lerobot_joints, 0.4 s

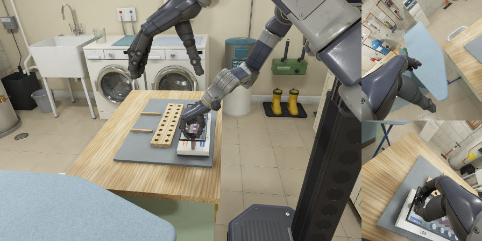R joints 8 27 -73 95 -8 -88 68, 415 45 109, 0 1 -100, 100 -2 0, 19, tips 17 29 124, 24 63 125, 7 64 125, -10 43 56, -22 41 51. L joints 81 90 -49 106 86 -96 23, 420 363 471, 0 0 -100, -100 0 0, 96, tips 15 12 123, 21 -106 124, 4 -106 125, -13 -107 122, -28 -104 102. Torso joints 685. Base. Camera 321 816 627, 15 -85 -50, -99 -15 -5
{"right_j1.pos": 7.6, "right_j2.pos": 27.1, "right_j3.pos": -73.5, "right_j4.pos": 95.2, "right_j5.pos": -8.2, "right_j6.pos": -88.3, "right_j7.pos": 67.9, "right_grip.pos": 20, "right_thumb_x.pos": 16.7, "right_thumb_y.pos": 29.3, "right_thumb_z.pos": 124.2, "right_index_x.pos": 23.6, "right_index_y.pos": 62.8, "right_index_z.pos": 125.0, "right_middle_x.pos": 7.0, "right_middle_y.pos": 63.8, "right_middle_z.pos": 125.2, "right_ring_x.pos": -10.1, "right_ring_y.pos": 43.2, "right_ring_z.pos": 55.6, "right_little_x.pos": -21.9, "right_little_y.pos": 41.5, "right_little_z.pos": 50.6, "left_j1.pos": 81.3, "left_j2.pos": 90.2, "left_j3.pos": -48.5, "left_j4.pos": 106.1, "left_j5.pos": 86.5, "left_j6.pos": -96.1, "left_j7.pos": 22.8, "left_grip.pos": 100, "left_thumb_x.pos": 15.1, "left_thumb_y.pos": 12.0, "left_thumb_z.pos": 123.1, "left_index_x.pos": 21.1, "left_index_y.pos": -105.7, "left_index_z.pos": 124.2, "left_middle_x.pos": 4.0, "left_middle_y.pos": -106.2, "left_middle_z.pos": 125.3, "left_ring_x.pos": -12.5, "left_ring_y.pos": -106.9, "left_ring_z.pos": 121.5, "left_little_x.pos": -28.1, "left_little_y.pos": -104.4, "left_little_z.pos": 102.2, "t1.pos": 684.9, "forward.pos": 0.0, "left.pos": 0.0, "turn_left.pos": 0.0}

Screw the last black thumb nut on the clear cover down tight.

{"right_j1.pos": 13.7, "right_j2.pos": 27.3, "right_j3.pos": -77.6, "right_j4.pos": 97.1, "right_j5.pos": -4.6, "right_j6.pos": -82.8, "right_j7.pos": 59.4, "right_grip.pos": 22, "right_thumb_x.pos": 16.8, "right_thumb_y.pos": 27.4, "right_thumb_z.pos": 124.3, "right_index_x.pos": 23.6, "right_index_y.pos": 64.3, "right_index_z.pos": 125.1, "right_middle_x.pos": 7.1, "right_middle_y.pos": 65.7, "right_middle_z.pos": 125.4, "right_ring_x.pos": -10.3, "right_ring_y.pos": 43.5, "right_ring_z.pos": 55.3, "right_little_x.pos": -21.6, "right_little_y.pos": 41.5, "right_little_z.pos": 50.6, "left_j1.pos": 81.3, "left_j2.pos": 90.2, "left_j3.pos": -48.5, "left_j4.pos": 106.0, "left_j5.pos": 86.5, "left_j6.pos": -96.1, "left_j7.pos": 22.7, "left_grip.pos": 100, "left_thumb_x.pos": 15.1, "left_thumb_y.pos": 12.0, "left_thumb_z.pos": 123.1, "left_index_x.pos": 21.1, "left_index_y.pos": -105.7, "left_index_z.pos": 124.2, "left_middle_x.pos": 4.0, "left_middle_y.pos": -106.2, "left_middle_z.pos": 125.3, "left_ring_x.pos": -12.5, "left_ring_y.pos": -106.9, "left_ring_z.pos": 121.5, "left_little_x.pos": -28.1, "left_little_y.pos": -104.4, "left_little_z.pos": 102.2, "t1.pos": 684.5, "forward.pos": 0.0, "left.pos": 0.0, "turn_left.pos": 0.0}
